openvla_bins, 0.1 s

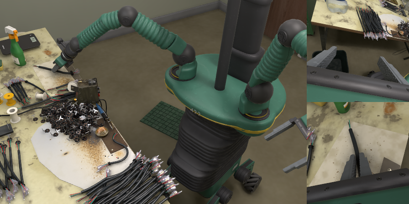R -526 -176 1795, -60 38 70, 43 -59 69, 11. L 399 163 1071, -75 56 37, -28 -76 58, 110. Base. Camera 1061, 1 -76 -65

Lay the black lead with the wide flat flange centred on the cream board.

128 128 128 128 128 128 68 128 128 128 128 128 128 255 128 128 128
